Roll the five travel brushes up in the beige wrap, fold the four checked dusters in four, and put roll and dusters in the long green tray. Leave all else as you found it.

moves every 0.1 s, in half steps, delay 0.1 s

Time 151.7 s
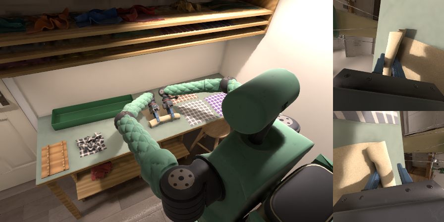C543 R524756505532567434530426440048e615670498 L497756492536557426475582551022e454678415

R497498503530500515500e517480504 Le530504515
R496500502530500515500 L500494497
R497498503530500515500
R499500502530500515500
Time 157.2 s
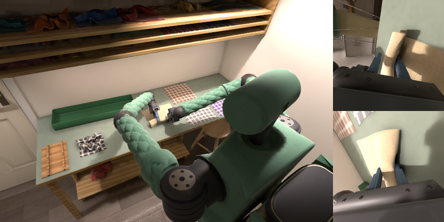C543 R518757508472577557534564431034e646663498 L497755491536557426475582551045e453677415

R502500494478500489500 L495500496525500511503
R501500493470500485500 L488500495528500513500
R501500493470500485500 L485502495528500513504
R500500494470500485500 L486500498531500516500e469474484
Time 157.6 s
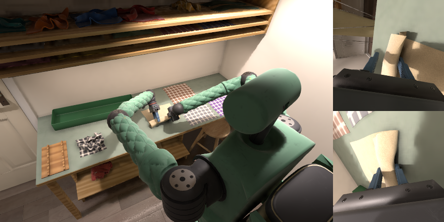C543 R518758508478586546538551423034e645659499 L496755491532570436469572563053e445672411

R502502494470500485500 L489500498531500516500e470474482
R502498494470500485500 L491500498530500515500e476476488
R502498494469500484500 L493500499530500515503
R502498494470500485500 L494498500531500513500
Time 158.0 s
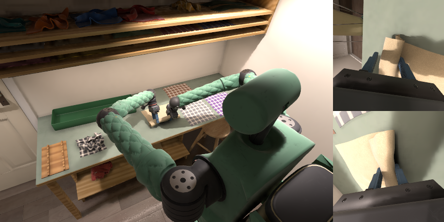C543 R518759507488596524542527414034e641656500 L493756491522586454462551577057e435664405

R501498493470500485500e463504503 L494500500531500513500
R501498493470500485500 L494500500530500515500
R501496493470500485500 L496498502530500515500
R504496493470500485500 L496498502530500515500
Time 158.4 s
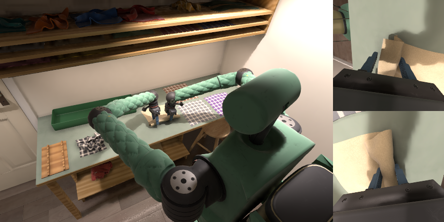C543 R519759506499600501544502410034e636655500 L492757492512596475458527586060e428658400

R504496493470500485500 L499498502530500515503e493484496
R502494494472500484500 L499496502530500515500
R502494494472500484500e452522498 L499496502530500515500
R501492493470500485500 L499498502530500515500
